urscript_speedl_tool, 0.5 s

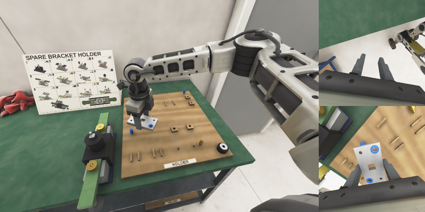R -66 358 335, 0 100 0, 34 0 94, 58. L -495 280 2, 0 100 -1, 95 0 -31, 36. Base. Head -20 40. Camera 1258, 0 65 76, 100 0 0

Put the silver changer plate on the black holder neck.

speedl(in_tool([0.123, -0.171, -0.129, -0.01, 0.00, 1.22]), a=5) # right
rq_move(145) # right
speedl(in_tool([0.000, 0.000, 0.000, 0.00, 0.00, 0.00]), a=5) # left
rq_move(172) # left
set_base([0.000, 0.000, 0.000])
set_head([0.00, 0.00])
